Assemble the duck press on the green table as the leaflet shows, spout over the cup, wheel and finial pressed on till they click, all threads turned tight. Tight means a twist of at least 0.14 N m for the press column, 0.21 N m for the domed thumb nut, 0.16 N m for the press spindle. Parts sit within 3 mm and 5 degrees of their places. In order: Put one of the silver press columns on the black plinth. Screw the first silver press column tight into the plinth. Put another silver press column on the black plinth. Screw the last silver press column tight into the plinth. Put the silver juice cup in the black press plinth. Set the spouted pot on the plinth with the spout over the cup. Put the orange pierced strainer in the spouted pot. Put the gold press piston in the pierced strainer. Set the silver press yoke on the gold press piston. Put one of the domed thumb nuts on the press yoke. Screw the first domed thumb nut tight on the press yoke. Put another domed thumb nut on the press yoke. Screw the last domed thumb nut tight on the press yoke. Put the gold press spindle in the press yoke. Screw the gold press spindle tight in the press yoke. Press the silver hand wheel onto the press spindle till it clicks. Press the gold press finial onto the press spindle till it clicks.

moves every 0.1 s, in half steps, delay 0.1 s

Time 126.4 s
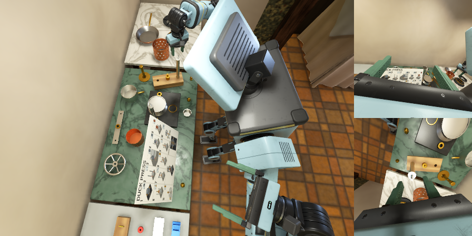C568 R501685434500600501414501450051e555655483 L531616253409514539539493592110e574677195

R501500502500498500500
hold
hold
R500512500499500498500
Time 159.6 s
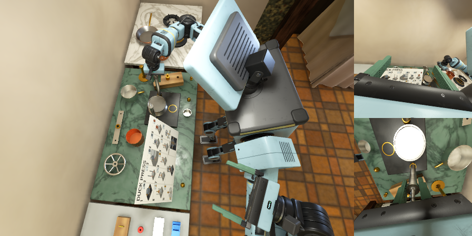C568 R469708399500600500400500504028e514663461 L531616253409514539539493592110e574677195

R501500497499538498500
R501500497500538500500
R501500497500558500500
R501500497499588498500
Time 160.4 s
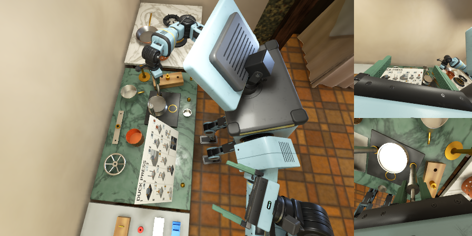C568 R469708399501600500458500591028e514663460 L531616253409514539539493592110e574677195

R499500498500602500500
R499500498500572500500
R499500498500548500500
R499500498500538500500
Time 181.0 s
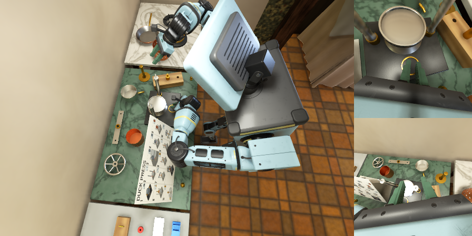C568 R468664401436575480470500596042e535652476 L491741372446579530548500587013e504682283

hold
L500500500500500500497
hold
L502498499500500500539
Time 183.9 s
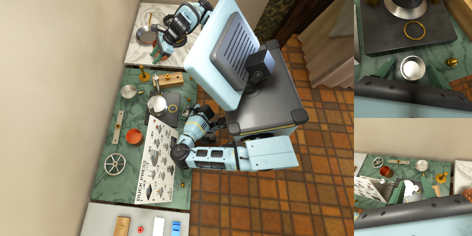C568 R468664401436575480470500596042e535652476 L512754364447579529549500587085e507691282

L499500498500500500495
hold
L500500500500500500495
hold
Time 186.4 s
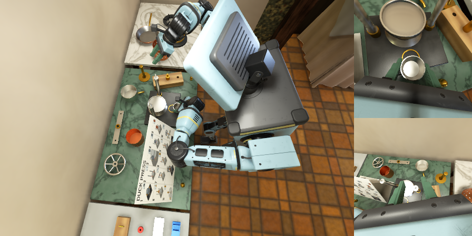C568 R468664401436574480470500596042e535652476 L495742371447579529548500587055e504682283

L467500509
L484500503
hold
hold
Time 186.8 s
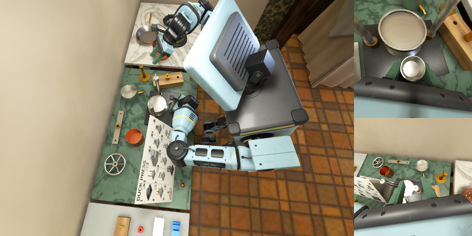C568 R468664401436575480470500596042e535652476 L488742373446579530549499587055e503680283

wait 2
L500504500
L501506502499500498500
L503508501
L503508501
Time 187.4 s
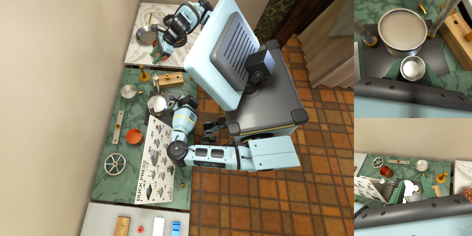C568 R468664401436575480470500596042e535652476 L488742373447579530549499587055e504681283

L500510500
L500510500
L500508500
L500508500
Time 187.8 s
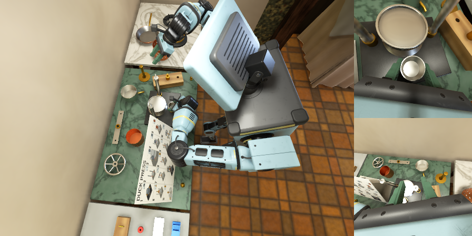C568 R468664401436575480470500596042e535652476 L489745373447579530549499587055e504682284

L500510500
L500508500
L500506500
L500500500
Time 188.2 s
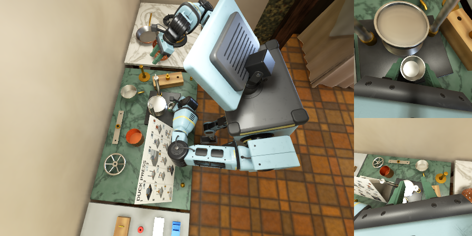C568 R468664401436575480470500596042e535652476 L488746373447579530549500587055e504683284

hold
hold
hold
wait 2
R488504499500496500500 L500500500499500498516
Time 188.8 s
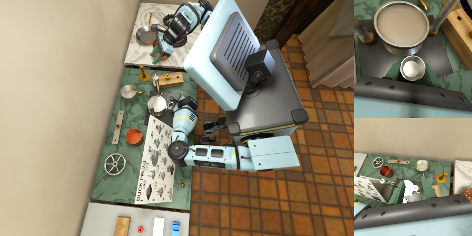C568 R468664401436575480470500596042e535652476 L488746373447579530549499587055e504683284

R474510496501492497500 L500498500
R455526494502486495500 L502488499500500500500
R439542492502480495497 L503472497
R431560494503476492500 L503450488
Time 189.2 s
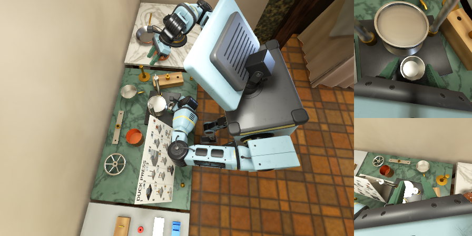C568 R461668401440577476463500593042e531654474 L489744373447580530549499587071e504682283

R431572494503474492500 L503428477500502500500
R438584495504474494500 L501418460501506502500e487444451
R447590495506472493500 L501414445501508502500e488436435
R456594496506472493500 L498412437501508502500
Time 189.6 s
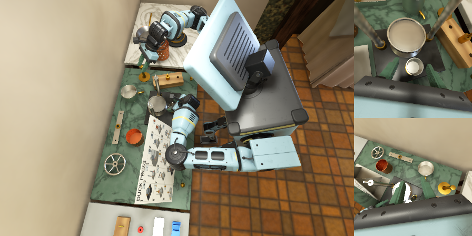C568 R447685400451581468445500584039e525660470 L489728366447579532551499586071e501670273

R461600496506474493497e476528480 L498412437501508502500
R463600497506474495500e474526477 L498412437501508502500
R465600496506472495500 L498414437501508502500
R466604498506472495500 L498412437501508502500
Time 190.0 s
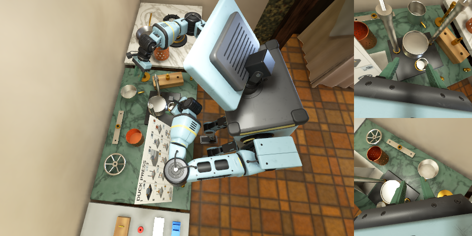C568 R438707399463585462429500570036e519667465 L489708352448578536556499583071e503658256

R466604498506472495500 L498412437501508502500e528442421
R469594499506474495500 L499412439501510502500e535442422
R473582499507478497497 L499412439501510502500e542448424
R479560498506484499500 L498414437501508502500e547454426
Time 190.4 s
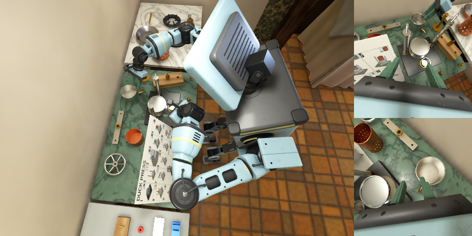C568 R431729399475588460416501554036e512675456 L489689339449576540562500579071e510646238

R488538499504490498500 L497414440501508502500
R496518502 L498420444501508502500
R498502501 L497426451501506502500
L499448463501504502500
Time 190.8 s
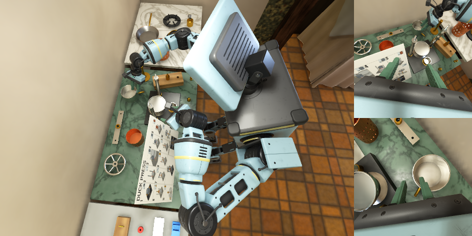C568 R429736399479589461412501548033e510677453 L489670326451575544567500575071e520639225

L499470478
L498486490
hold
hold
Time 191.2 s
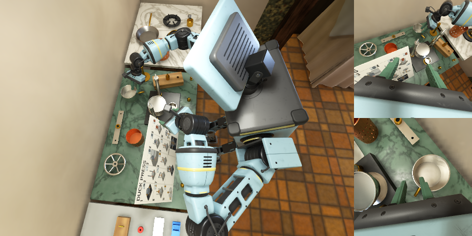C568 R429736399479589461413501549033e510677453 L489664322451574545568500574071e523638222

hold
R495504494
R491512484501500502500
R488530479
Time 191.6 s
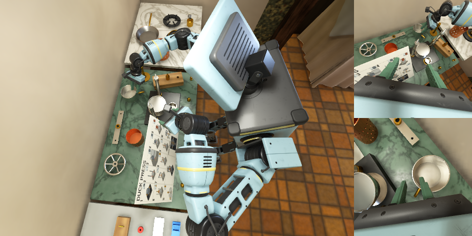C568 R428737398478589461413500549033e509677453 L489664322451574545567500574071e523638222

R488542479501498502500 L500500500500502500500
R492546486
R494542492500500500500
R498534496
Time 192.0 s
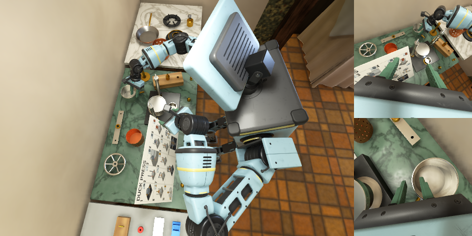C568 R426746394478589461412499548033e507682447 L489664322451574545568500573071e523639222

R499526498
R498514501
hold
hold
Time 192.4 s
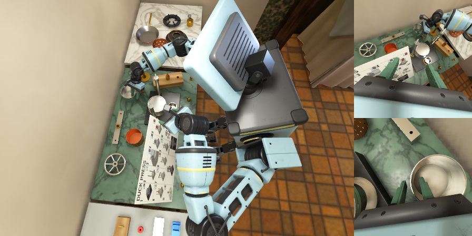C568 R426750394478589461412499548033e507684446 L489664322451574545568500573071e523639222

R502500499500500500466
hold
R500500500
hold
hold
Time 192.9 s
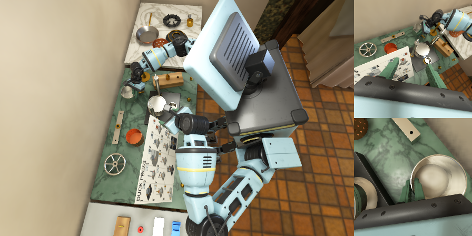C568 R426750394478589461412499548005e507684446 L489664322451574545568500573071e523639222

hold
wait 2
R500488500
R501474497
R499446487501506502500
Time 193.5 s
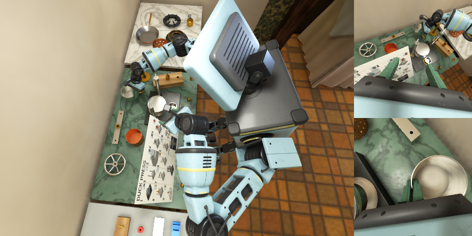C568 R426749394479590461412501548005e507683446 L488664322451574545568500573071e523639222

R501424478502510504500
R509408467500514504500
R520408458499516503500e499456516
R533416452501516502500e500458513
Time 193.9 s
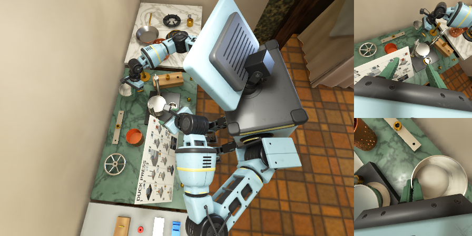C568 R428733388475589463417500556005e506675449 L488664322451574545568500573071e523638222

R545430449501516502500e501468511
R560450444501516502500e502480510
R573466443500516500500e504488509
R581484446498516501500e506496508
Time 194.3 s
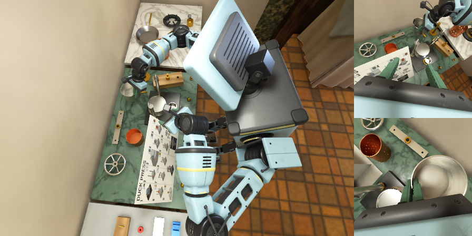C568 R438721376470590467425500566005e507670451 L488664322451574545568500573071e523639222

R583496451501516502500e503502503
R590508457501516502500e503508501
R592510465501514502500e503510501
R585514479500514500500e503512503
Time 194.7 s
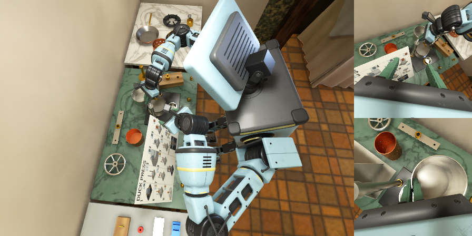C568 R457721365466589470434500575005e508672452 L488664322451574545568500573071e523638222

R573514491500512500500e506512504
R555516501502508499500e507510506
R532508503503504501500
R514504502503502501500
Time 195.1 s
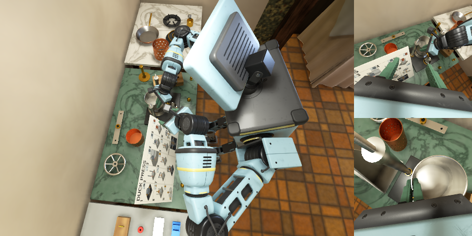C568 R471724363464589472440501580005e509674453 L488664322451574545568500573071e523638222

hold
hold
hold
R501496502503500503500
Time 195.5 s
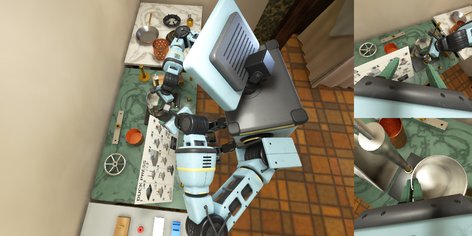C568 R472725363464589473441501581005e509675453 L488664322451574545568500573071e523638222

R503498501
R503500501503498503500
R501502502
R501502502
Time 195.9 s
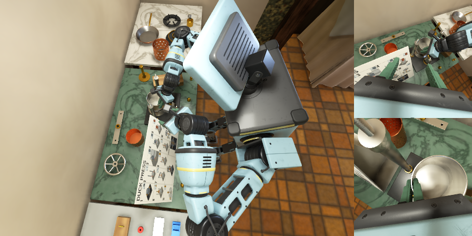C568 R473725363463589474440499580005e509675453 L488664322451574545568500573071e523638222

R501504502
R501506502
R501506502
R501506502
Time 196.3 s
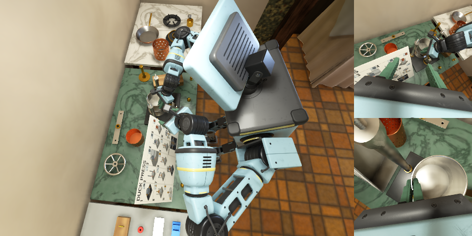C568 R473728364464589474440499580005e510676453 L488664322451574545568500573071e523638222

R501504502
R501504502
R500504500
R502502499
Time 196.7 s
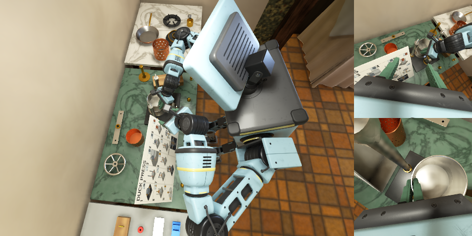C568 R473730364463589474440499580005e510677453 L488664322451574545568500573071e523638222

hold
R500496500
R501496502
hold
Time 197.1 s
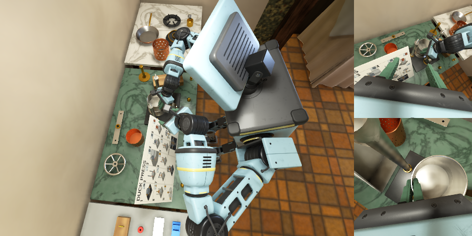C568 R473730364463589473440499580005e510677453 L488664322451574545568500573071e523639222

hold
hold
hold
R500500500500500500522
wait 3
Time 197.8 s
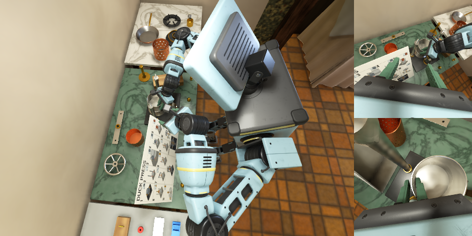C568 R472729364463589473440500580027e510677453 L489664322451574545568500573071e523638222

R502498499
R502486499
R500472500
R501456502
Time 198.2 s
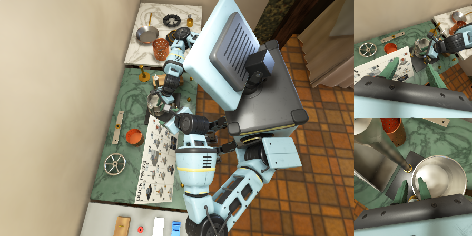C568 R473727363463589473440499580027e510676453 L489664322451574545568500573071e523639222

R500438504
R498420510498502505500
R497410517495504509500e509456520
R496404526493506510500e517452527
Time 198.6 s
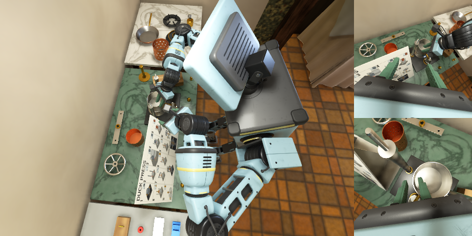C568 R472713365461588473441499581027e510668456 L488664322451574545568500573071e523638222

R496400530492506510500e523456531
R496400530492506510500e524460529
R496400530492506510500e523464527
R494400531492508512500e524462524
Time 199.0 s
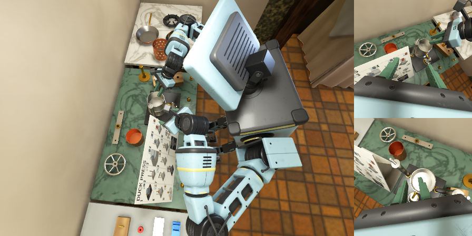C568 R472693371454583470444499583027e514661461 L489664322451574545568500573071e523638222

R496404530492508512500e523466520
R496408526492506512500e521468517
R497428523494504507500e517476512
R496446515496504506500
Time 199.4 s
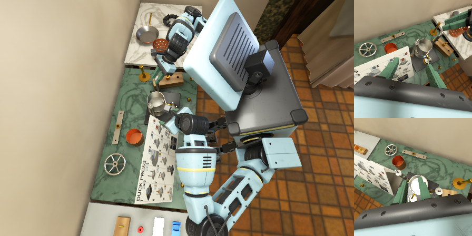C568 R471672377445577468449499586027e519654466 L489665322451575545568500573071e523639222

R498472510497502503500
R497488503
hold
hold
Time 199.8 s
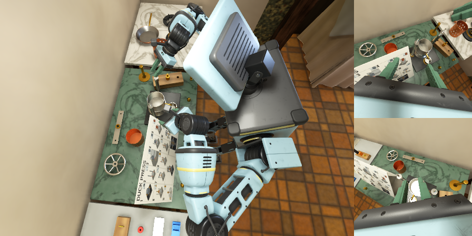C568 R470664380442575467450500587027e521651467 L489664322451574545568500573071e523639222

R500500500
B500502496
B499507486
B498514474
